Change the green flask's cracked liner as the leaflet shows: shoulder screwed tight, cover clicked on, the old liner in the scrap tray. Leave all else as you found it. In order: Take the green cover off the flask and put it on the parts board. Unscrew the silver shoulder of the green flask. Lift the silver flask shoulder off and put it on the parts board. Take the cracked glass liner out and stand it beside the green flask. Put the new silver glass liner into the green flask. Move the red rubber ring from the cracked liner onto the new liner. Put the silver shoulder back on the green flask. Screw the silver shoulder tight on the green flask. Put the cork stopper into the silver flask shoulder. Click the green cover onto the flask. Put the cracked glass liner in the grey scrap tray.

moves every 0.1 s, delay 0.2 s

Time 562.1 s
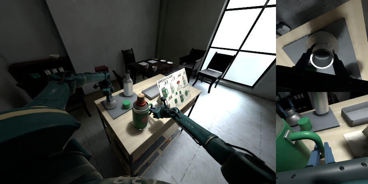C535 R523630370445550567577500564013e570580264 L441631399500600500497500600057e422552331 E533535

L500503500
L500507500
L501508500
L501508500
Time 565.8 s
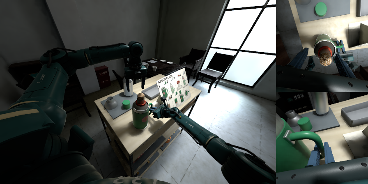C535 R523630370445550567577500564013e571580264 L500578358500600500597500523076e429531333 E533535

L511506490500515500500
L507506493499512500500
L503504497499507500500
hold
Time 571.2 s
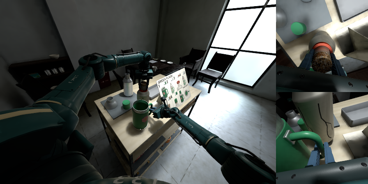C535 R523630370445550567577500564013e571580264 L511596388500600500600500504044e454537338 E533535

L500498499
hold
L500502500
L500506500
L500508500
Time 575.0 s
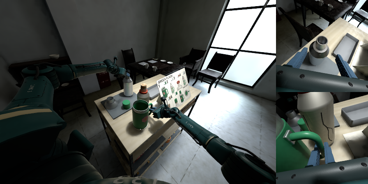C535 R523630370444550567577500564013e571580264 L472585426530559575593499463081e411543325 E533535

hold
L500500500500500500500
L501501502500500500481
L505505512
L510510522
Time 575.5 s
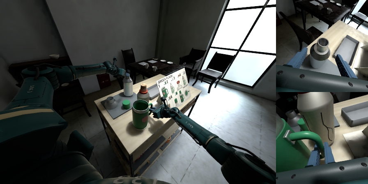C535 R523630370445550567577500564013e571580264 L472586426531558576593500463080e411543325 E533535

L513515528
L511519528500500500496
L509518524
L507513518
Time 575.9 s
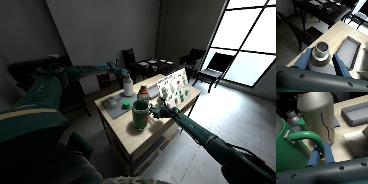C535 R523630370444550567577500564013e571580264 L476591436530558576593500463058e423545332 E533535

L504506509
L501502503
hold
L500500500500500500460
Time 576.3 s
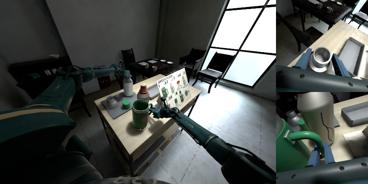C535 R523630370444550567577500564013e570580264 L479595442530558576593500463058e430548334 E533535

L500500500500500500460
L500500500500500500460
L500500500500500500460
L500500500500500500490
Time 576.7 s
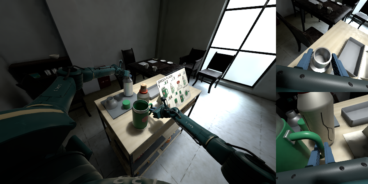C535 R523630370445550567577500564013e571580264 L479595442530558576593500463044e430548334 E533535

L500500500500500500490
L500500500500500500490
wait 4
L500487496500501500500
L501472490500503500500e486486494
L501461480501507500500e475482490
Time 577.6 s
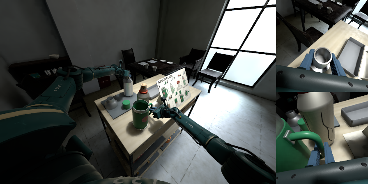C535 R523630370445550567577500564013e571580264 L479595442531558576593500463044e429547334 E533535

L501460469501511500500
L501460464501513499500
L502461463501513499500
L503462462501512499500
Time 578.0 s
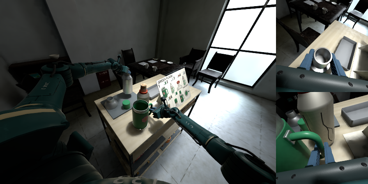C535 R523630370444550567577500564013e570580264 L479580432539558572588500452044e416541328 E533535

L504463461500512499500
L505464460500512499500
L505465459501512500500
L507467457501513500500
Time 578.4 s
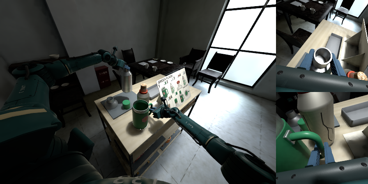C535 R523630370444550567577500564013e570580264 L480565415551558563578500437044e405540320 E533535

L509469456501513499500
L512472455501513499500
L514475454500513499500
L518479453500513500500
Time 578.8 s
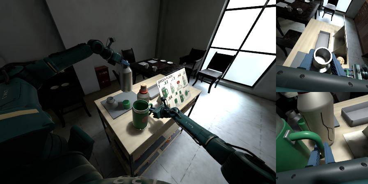C535 R523630370444550567577500564013e570580264 L483552397562558553565500424044e399541314 E533535

L521484453500513500500
L525489453501513499500
L528495454501513499500
L531502456500512500500
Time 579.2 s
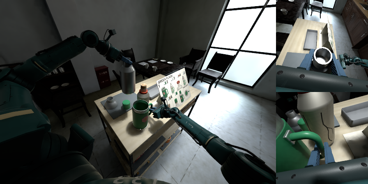C535 R523630370444550567577500564013e570580264 L491544376571558540550500413044e396541311 E533535

L532508460500511500500
L529510468500510500500
L522510477500508500500e506495504
L512505487500505500500
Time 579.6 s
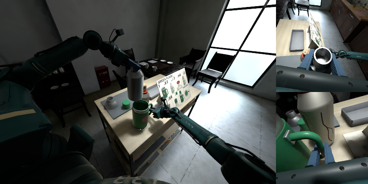C535 R523630370445550567577500564013e570580264 L504546358577557528534500406044e398541313 E533535

hold
hold
L500500500
L500501500
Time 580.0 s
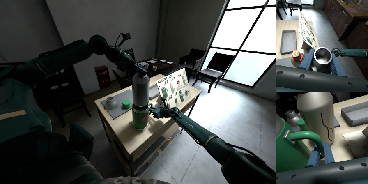C535 R523630370445550567577500564013e571580264 L508548354578558523528500404044e398539314 E533535

L500507501
L500514502
L500517501
L500517500
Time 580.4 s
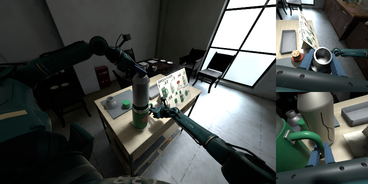C535 R523630370445550567577500564013e571580264 L508550354578557523528500404044e398540313 E533535

L499516500
L499518500
L500525500
L500531500
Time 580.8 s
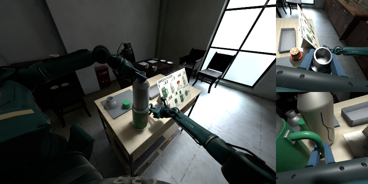C535 R523630370445550567577500564013e571580264 L508558354579557523528500404044e397542312 E533535

L499534500
L499534501
L500535500
L500535500
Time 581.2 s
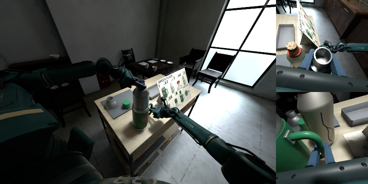C535 R523630370445550567577500564013e571580264 L508572354579557523529500404044e396544311 E533535

L500535500
L499533501
L499525500
L499516500
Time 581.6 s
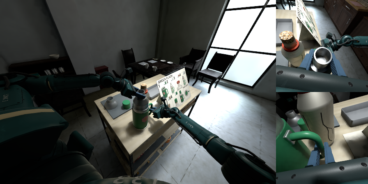C535 R523630370445549567577500564013e571580264 L509588354579557523529499404044e397546312 E533535

L499511500
L500509500
L500505500
L499503500
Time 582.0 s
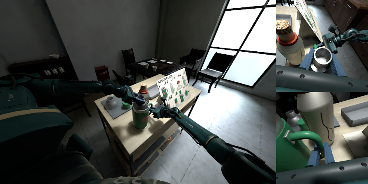C535 R523630370445549567577500564013e571580264 L508595354579557523529499404044e397546313 E533535

L499503500
hold
hold
L499501500
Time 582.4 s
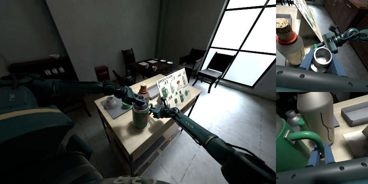C535 R523630371445550567577500564013e570580264 L508595354579557523529499404044e398546313 E533535

L500500500501500501519
hold
hold
hold
hold
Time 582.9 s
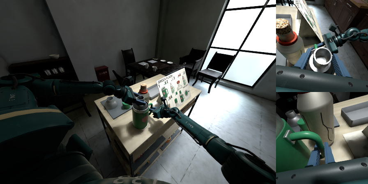C535 R523630370445550567577500564013e571580264 L508595354578557524529500404063e398546313 E533535

hold
L487491496
L474481492499500500528
L467476491498499500500
L469477492496497502500
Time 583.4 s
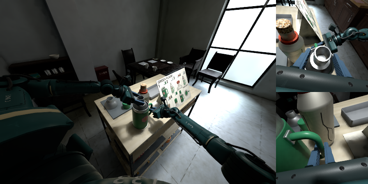C535 R523630370445550567577500564013e571580264 L503591353578558524529500404063e393546307 E533535

L480484496491495505500
L492492502487492507500
L500496508486490507500
L503496511486489508500
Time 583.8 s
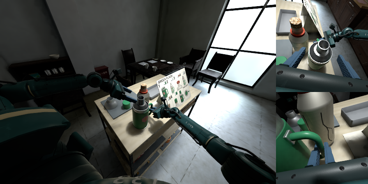C535 R523630371445550567577500564013e571580264 L494584351573565522536491407091e389546301 E533535

L505496513486489508500
L507496515487489508500
Re500499500 L508496517488489508500e523489526
L509496519488488509500
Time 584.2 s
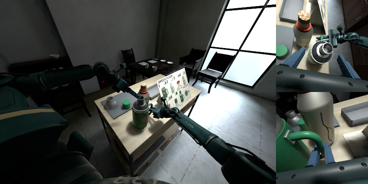C535 R523630370445550567577500564013e571580264 L496582357561577518552478418091e396544311 E533535

L510495520489487509500
L511497520489487509500
L512497521490487509500
L512498521491487509500
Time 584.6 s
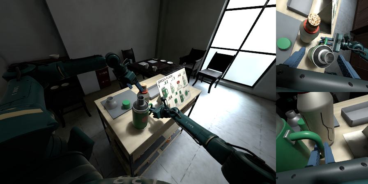C535 R523630370445550567577500564013e571580264 L500581365546587514570473434091e408539322 E533535

L512499521491486509500
L512499522492486509500
L511500521493486510500
L510502520493486510500
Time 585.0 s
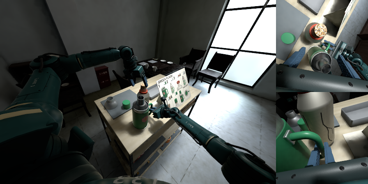C535 R523630370445550567577500564013e571580264 L506580374532594509585476453091e424534331 E533535

L509503519493485510500e539490510
L508503518494485510500
L507504517495485510500
L505507514496486510500
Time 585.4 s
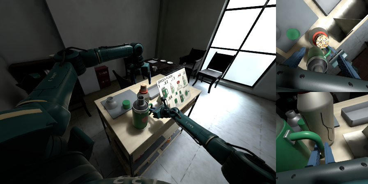C535 R523630370445550567577500564013e571580264 L510581383515599504596486475091e441530336 E533535

L503506511497488509500
L501504507498490507500
L500503503499494504500
hold
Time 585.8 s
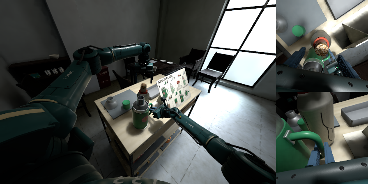C535 R523630370445550567577500564013e571580264 L511583387502600500600498492091e452530337 E533535

hold
L500499500
L500501501500500500486
L500513501
L500525500
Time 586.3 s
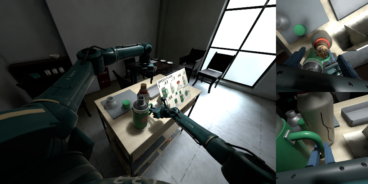C535 R523630370445550567577500564013e571580264 L511584388500600500600500496090e455531337 E533535

L500532500
L500533500500501500496e500513502
L500529500e501509501
L500521500
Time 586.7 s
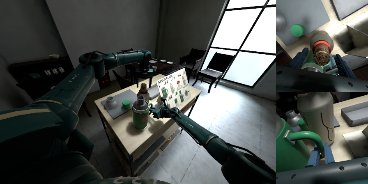C535 R523630370445550567577500564013e571580264 L511596388500600500600500495073e455536338 E533535

L500511500
hold
hold
L500500500500499500460
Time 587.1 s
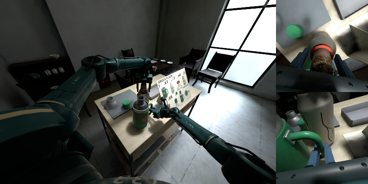C535 R523630370445550567577500564013e571580264 L511602388500600500600500495073e456538338 E533535

L500500500500499500460
L500500500500500500460
hold
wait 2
L500500500500500500460
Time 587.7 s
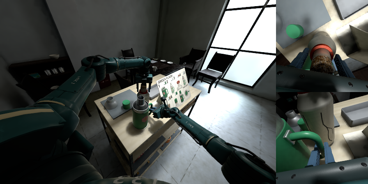C535 R523630370445550567577500564013e571580264 L511602388500600500600500495072e456538338 E533535

L500500500500500500460
L500500500500500500490
L500500500500500500490
L500500500500500500490
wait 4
L500495500
L500489500
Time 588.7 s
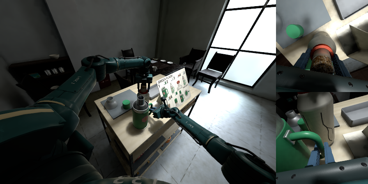C535 R523630370445550567577500564013e571580264 L511602388500600500600500495060e456538338 E533535

L500479500
L500470499
L500458499
L499453497500499500500
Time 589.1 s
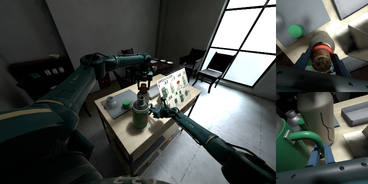C535 R523630370445550567577500564013e571580264 L511595388500600500600500495060e455536338 E533535

L497461482500493500500e485478495
L493477464500487500500
L490491453500486500500
L490500448499487500500
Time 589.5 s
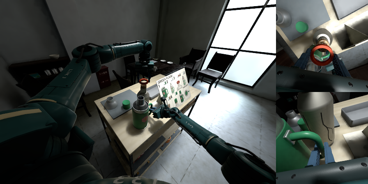C535 R523630370445550567577500564013e570580264 L510578380500600501600500505060e449527336 E533535

L491508448499487500500e469499493
L492513450499486500500e473500493
L494518464499488500500
L497521480499492500500
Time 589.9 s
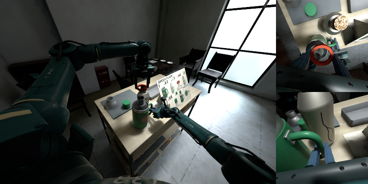C535 R523630370445550567577500564013e571580265 L506580358500600501597500525060e434526333 E533535

L499516492499496500500
L500506497
hold
hold
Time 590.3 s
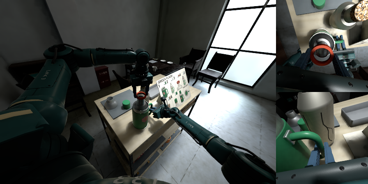C535 R523630370445550567577500564013e571580264 L505586353500600500595500532060e432528333 E533535

L500504501
L500509502
L500512501
L500512501
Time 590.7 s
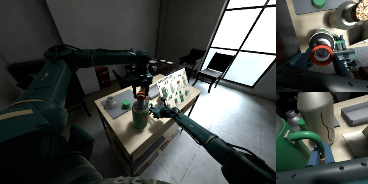C535 R523630370445550567577500564013e571580264 L505588353500600500595500532060e432529333 E533535

L500512500
L500513500
L500513500
L500513500
